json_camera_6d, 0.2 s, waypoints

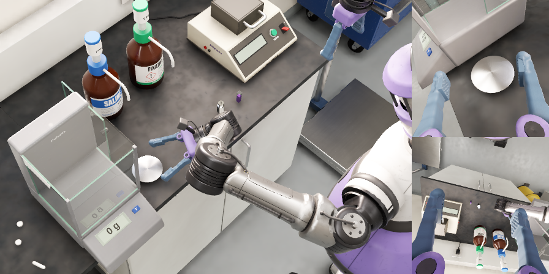R 309 -219 1365, -3 53 85, -70 59 -40, 100. L -129 64 1693, -88 45 15, -33 -80 50, 100. Camera 1541, 3 -53 -85
{"right": {"position": [0.309, -0.219, 1.365], "rotation": [0.711, 0.606, -0.356, -0.702, 0.591, -0.397], "gripper": 0.100}, "left": {"position": [-0.129, 0.064, 1.693], "rotation": [-0.344, -0.388, -0.855, -0.328, -0.804, 0.496], "gripper": 0.100}}

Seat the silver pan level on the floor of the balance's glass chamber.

{"right": {"position": [0.309, -0.219, 1.365], "rotation": [0.712, 0.605, -0.356, -0.702, 0.592, -0.396], "gripper": 0.100}, "left": {"position": [-0.134, 0.060, 1.703], "rotation": [-0.351, -0.394, -0.849, -0.300, -0.812, 0.501], "gripper": 0.100}}
